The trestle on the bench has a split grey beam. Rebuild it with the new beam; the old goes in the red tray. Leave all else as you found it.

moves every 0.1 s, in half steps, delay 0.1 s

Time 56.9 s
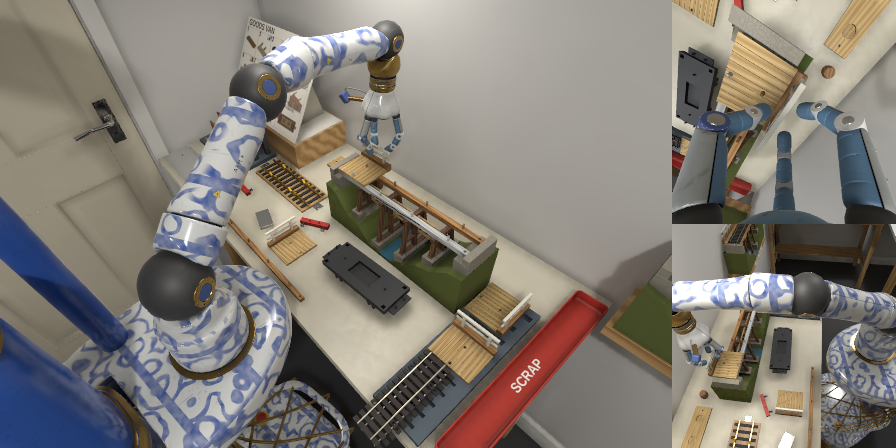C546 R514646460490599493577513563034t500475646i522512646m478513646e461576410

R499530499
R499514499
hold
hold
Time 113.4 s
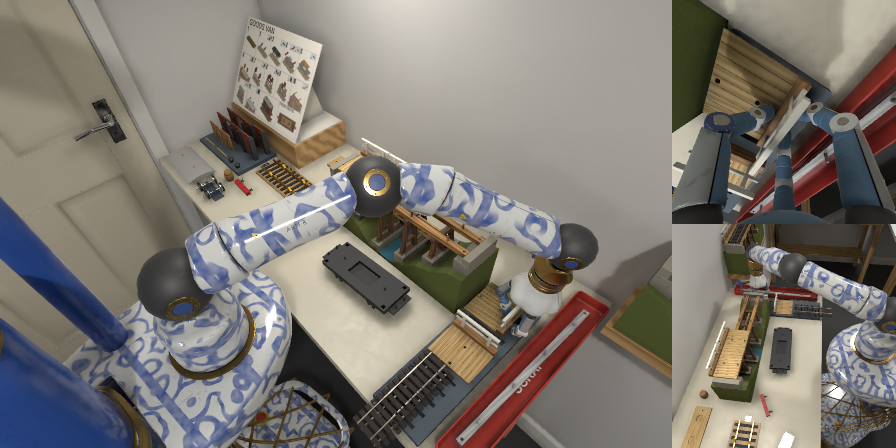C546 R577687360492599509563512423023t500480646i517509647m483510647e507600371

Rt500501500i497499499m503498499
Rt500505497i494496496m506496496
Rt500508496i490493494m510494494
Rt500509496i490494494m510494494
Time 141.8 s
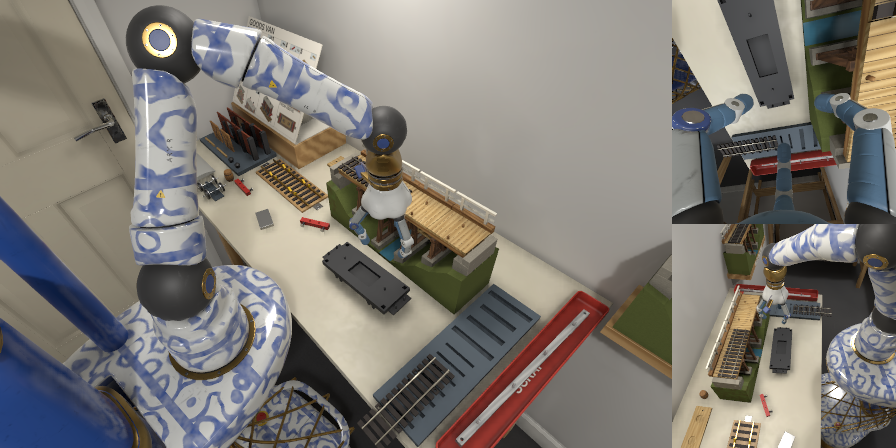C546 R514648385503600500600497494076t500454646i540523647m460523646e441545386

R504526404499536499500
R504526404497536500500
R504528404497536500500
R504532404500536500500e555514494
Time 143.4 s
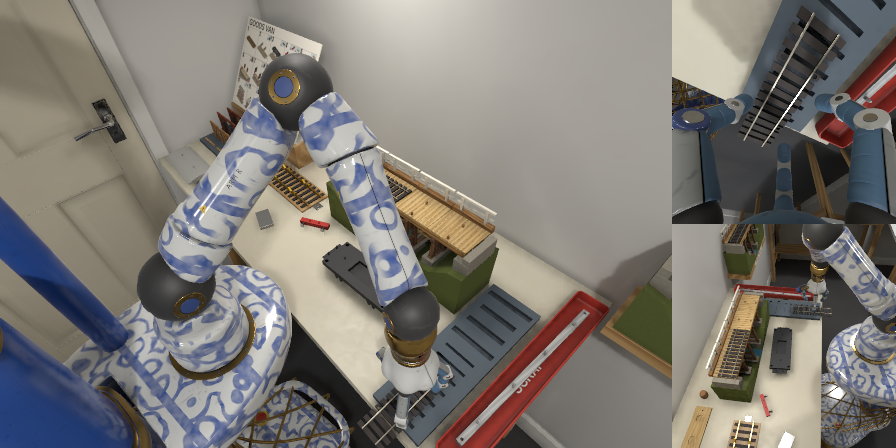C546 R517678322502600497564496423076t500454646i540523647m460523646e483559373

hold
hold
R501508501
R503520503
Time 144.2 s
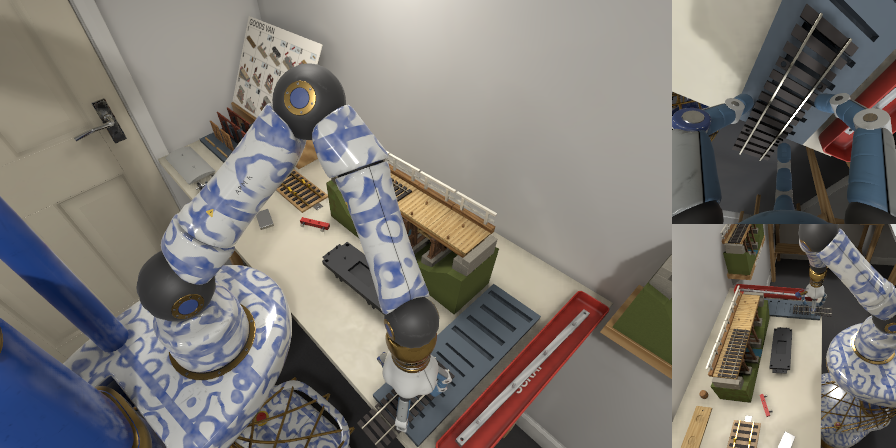C546 R517686322502600497564496423076t500454646i540523647m460523646e488563372

R500510500
hold
hold
Rt500503500i498499500m502499500
Rt500508500i493496500m507496500
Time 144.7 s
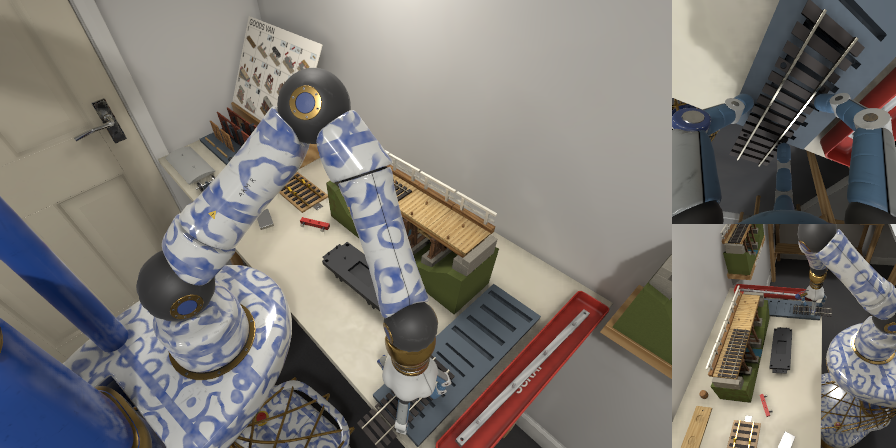C546 R517687322503600497564496423075t500455646i539523646m460523646e488564371

Rt500512500i490494500m510494500
Rt500512500i490494500m510494500
Rt500512500i490494500m510494500
Rt500505500i491495500m509495500
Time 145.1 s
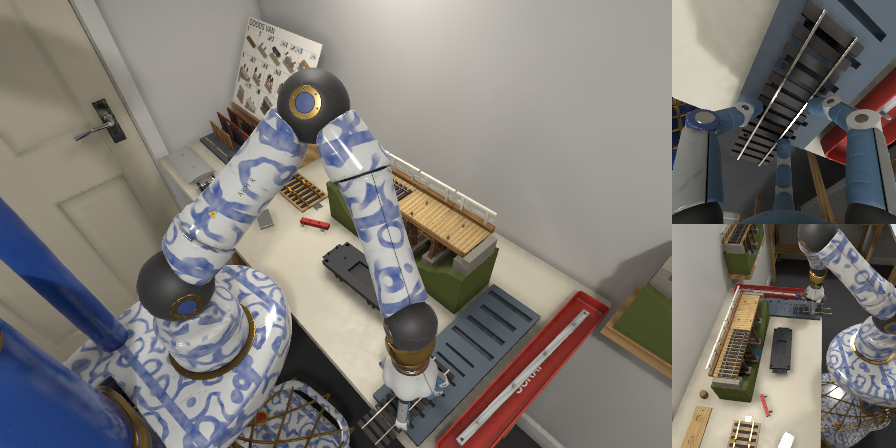C546 R517687322502600497564496423053t500466647i530518647m470518647e488564371

Rt500502499i498498499m502498499
Rt500506497i495496497m505496497
Rt500511496i491493496m509494496
hold
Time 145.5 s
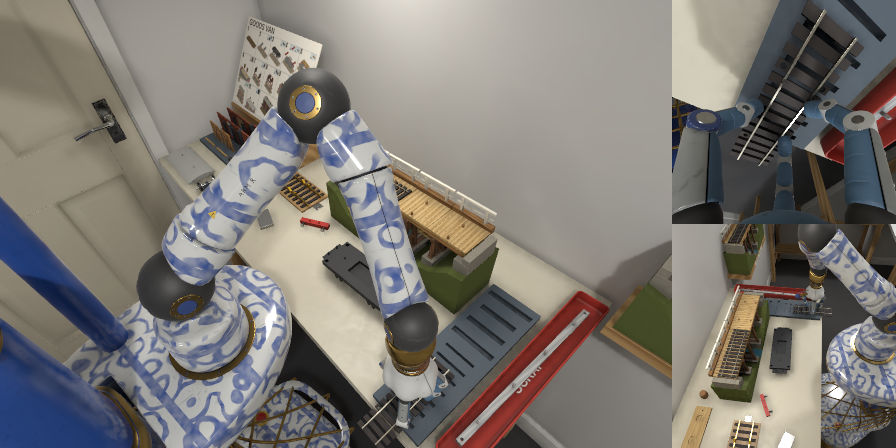C546 R517687322502600497564496423049t500466646i527517645m473517645e488564371

hold
hold
R500490500
R499474501
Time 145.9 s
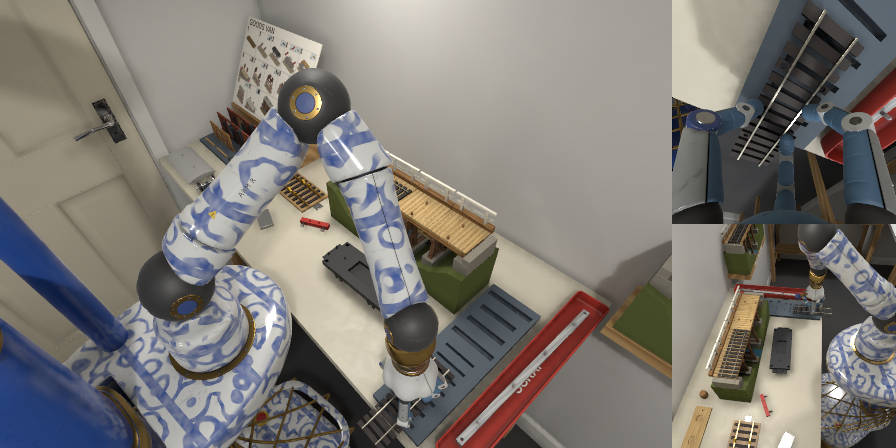C546 R517686322502600497564497423045t500466646i523517645m477517645e488563371

R500446506500496500500
R504422513500492500500
R510412527500486500500e439458526
R515408544500476500500e432462527
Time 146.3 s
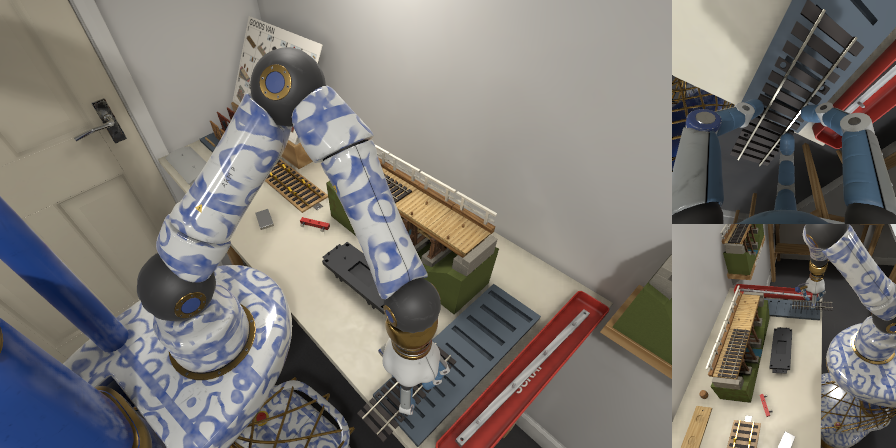C546 R518673324503600497567496426044t500466646i522517645m478517644e481557373

R518418558500468500500e433466523
R520430564500464500500
R523442567499464501500
R523452570499462501500
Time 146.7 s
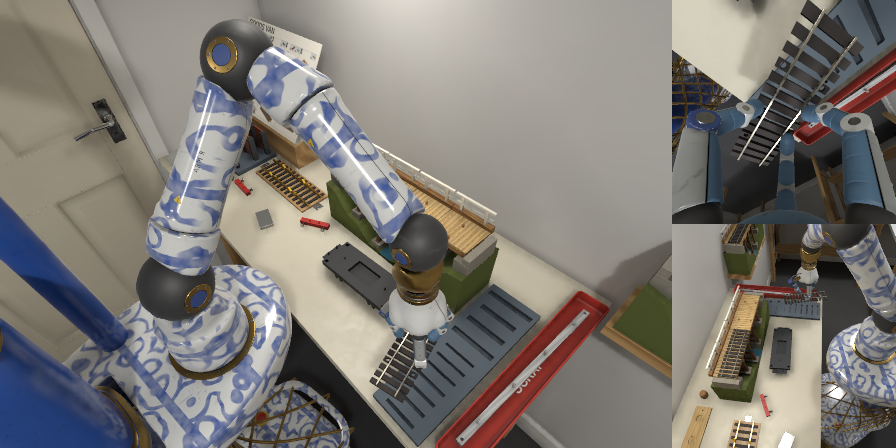C546 R522655339504600498585496447044t500466646i522517645m478517644e463548379

R522460568500462500500
R523464567500462500500
R522470568501462501500
R522474568501462501500
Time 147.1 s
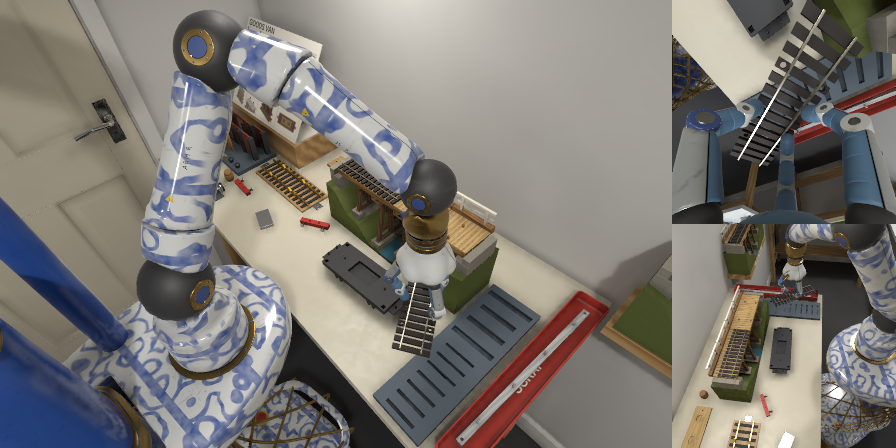C546 R527647352504600498596496471044t500466646i522517645m478517644e458546380

R522476565501464499500e489502508
R522478565501464499500
R522478568500462500500
R520480567500462500500
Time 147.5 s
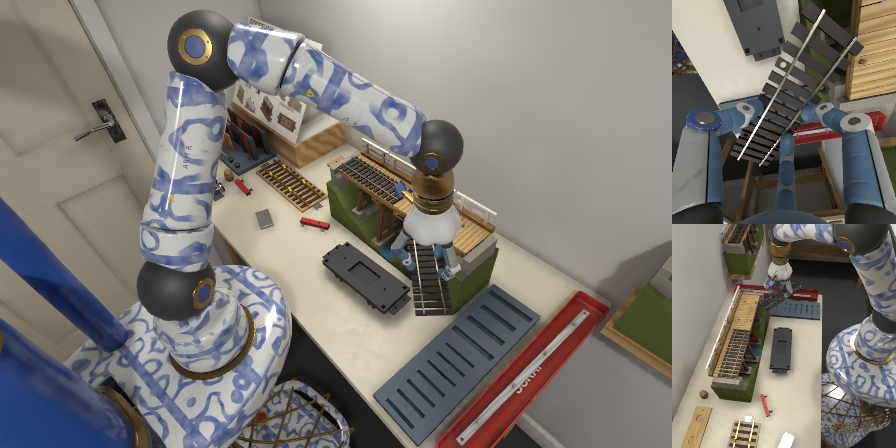C546 R532642369504600500600496503044t500466646i522517645m478517644e456547382

R522484565501464499500
R523484567501464499500
R523486567500462500500
R522490565500462500500
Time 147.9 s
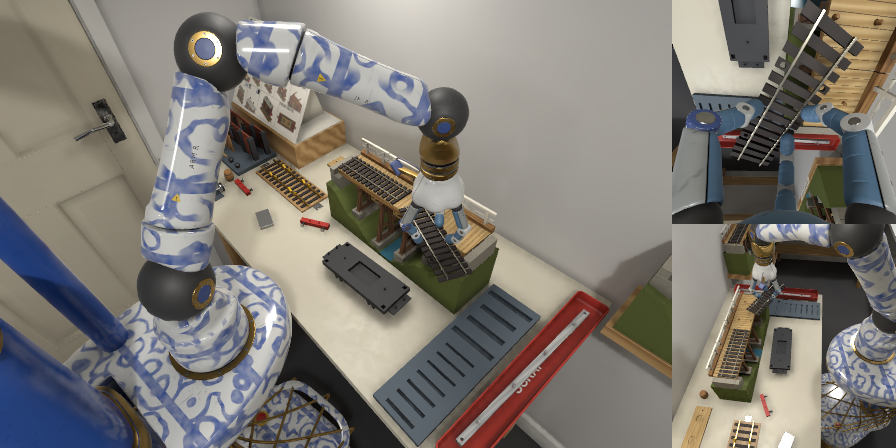C546 R537638384504600501595496531044t500466646i522517645m478517644e457549384

R522496565501464499500e515518519
R522502565501464499500
R519514560500466500500
R518524550500472500500
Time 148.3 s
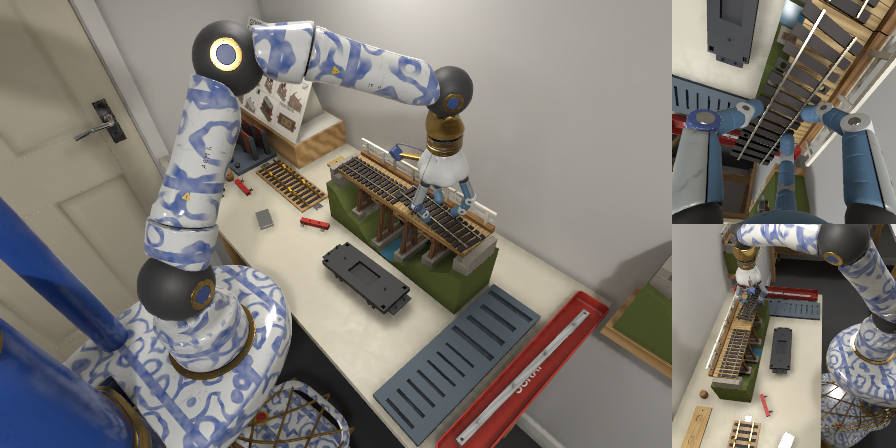C546 R541638397504600502584496554044t500466646i522517645m478517644e460552388

R511528531501482499500
R504528516501492499500
R501516504
hold
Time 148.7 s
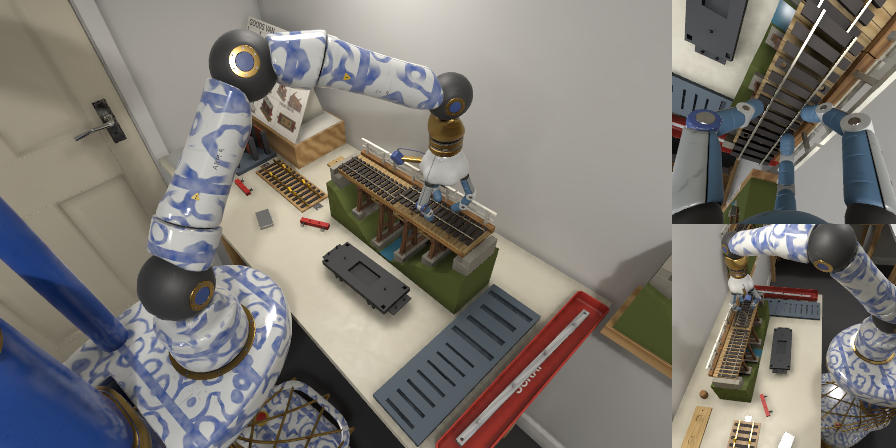C546 R543644403504600502577496563044t500466646i522517645m478517644e464556391

R499500499
hold
hold
R499502499501500501500
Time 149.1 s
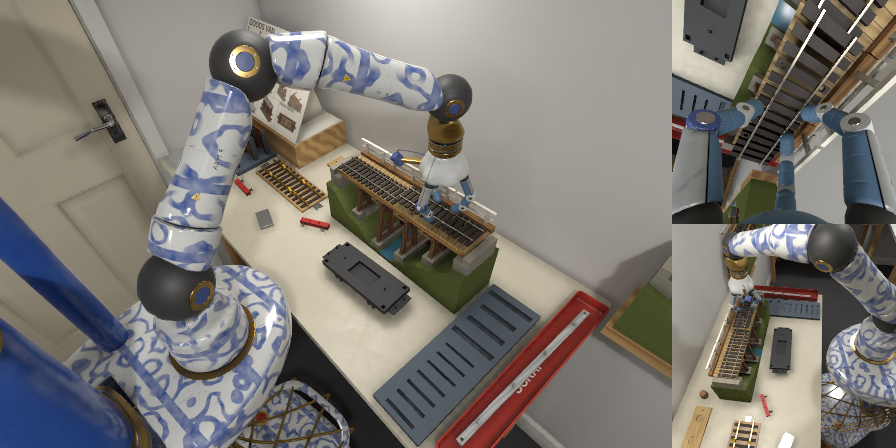C546 R543645403504600502578495563044t500466646i522517645m478517644e464556391

R497506494
R499508496
R500508500
R499508501
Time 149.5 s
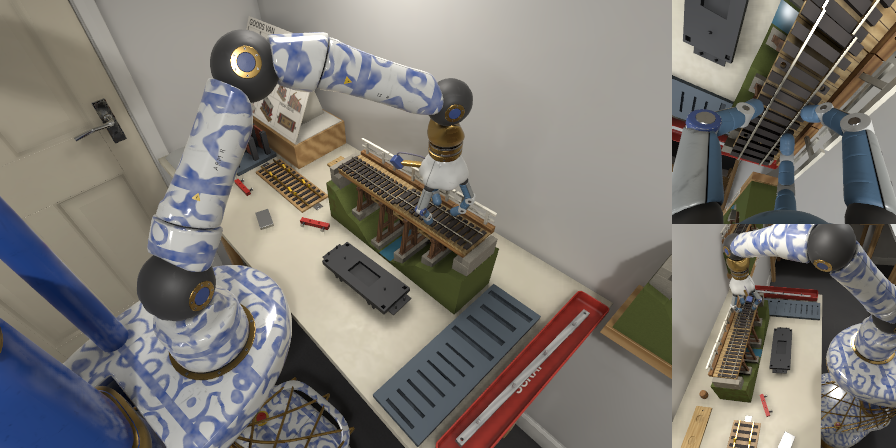C546 R542646403503600503578495563044t500466646i522517645m478517644e464556391

R500508500
R500508500
R500508500
R499506499
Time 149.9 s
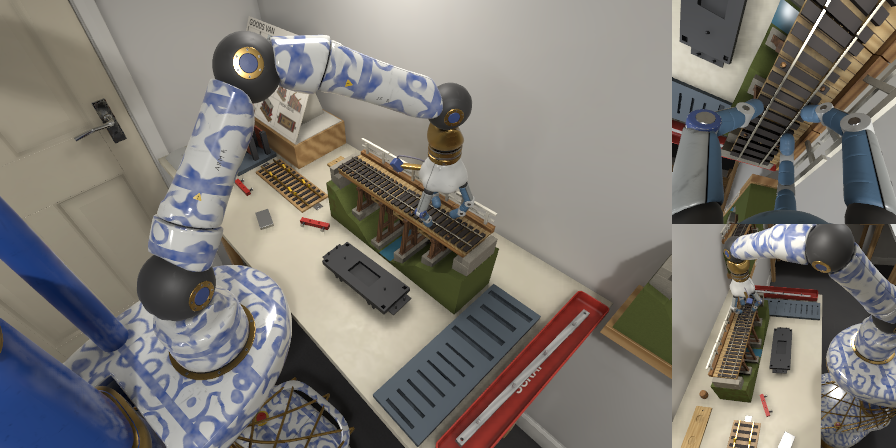C546 R542648403503600503578496563044t500466646i522517645m478517644e465557391

hold
R500500500
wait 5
Ri496494498
Rt500508498i499495499m501496499
R500498500500502500500t500499500i507500501m493500501
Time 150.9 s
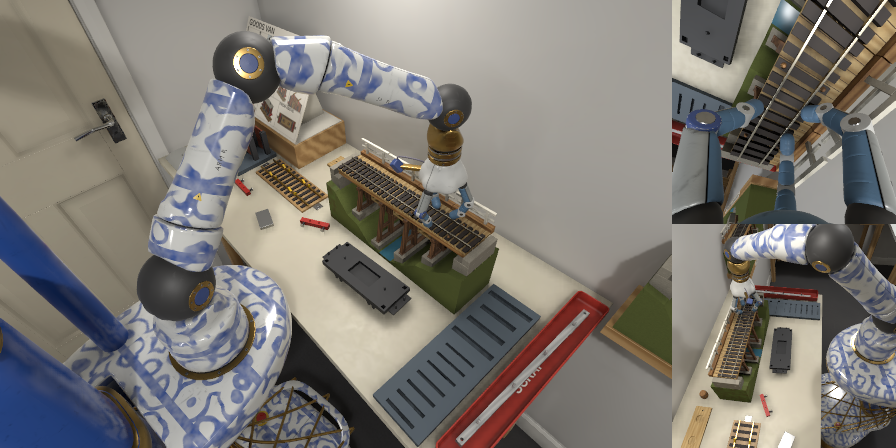C546 R542648403503600503578496563044t500466646i522518645m478518645e465557391

Rt500491500i515505502m485505502
R500496500t500488500i517506502m483506502
Ri512505501m488505501
R500494500
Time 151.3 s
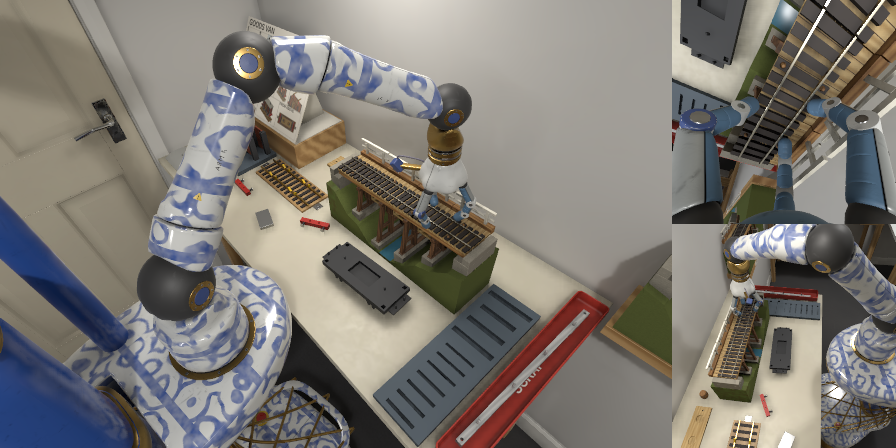C546 R542648403503600503578496562069t500457646i536522647m464522647e465557391

R500482500t500499500
R500466500
R499438499
R497416497t500497500i503501500m497501500
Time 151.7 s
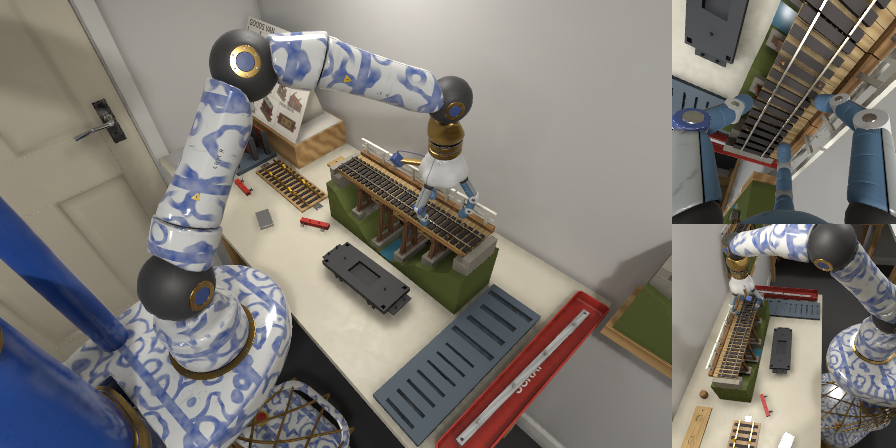C546 R542644403503600503578496562075t500454646i539523647m460523647e464555390

R485406487t500492500i508504500m493504500
R471408476t500487500i512507500m488507500
R452422460t500484500i514508500m486508500e451456458
R438436448t500483500i515509500m485509500e440450447
